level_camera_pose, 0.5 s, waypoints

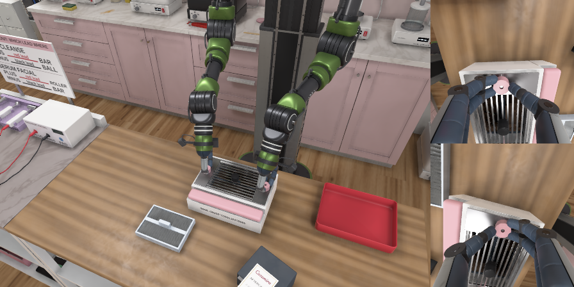R -67 780 708, 0 100 0, 5 0 100, 17, tips 0 -18 145, 12 16 146, -12 16 146. L 127 780 624, 0 100 0, -51 0 -86, 17, tips 0 18 145, 12 -16 146, -12 -17 146. Base. Camera 887, -3 69 73, 100 5 0
R483695427500600500505500600017t500500500i500500500m500500500 L532695406500600500449500414017t500500500i500500500m500500500 B500500500

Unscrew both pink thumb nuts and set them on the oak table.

R483695427500600500437500577002t500527486i500479491m500480492 L532695406500600500520500402002t500471485i500520491m500521491
